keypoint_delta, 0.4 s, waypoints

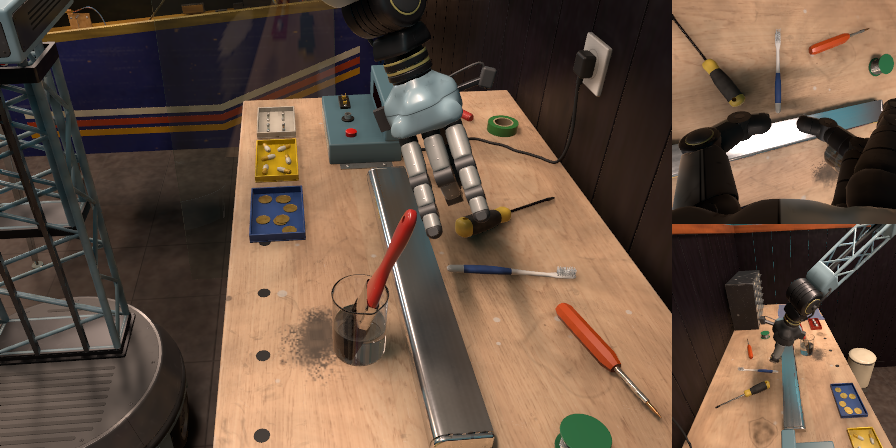R 166 481 733, 39 89 -25, -14 -21 -97, 31, tips 0 -28 158, 30 125 157, 0 26 160, -30 122 159. Camera 610, 0 59 81, 100 1 0

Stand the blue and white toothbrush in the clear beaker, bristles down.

R581576458430519545432532534t500500500i500500500m500500500r500503497
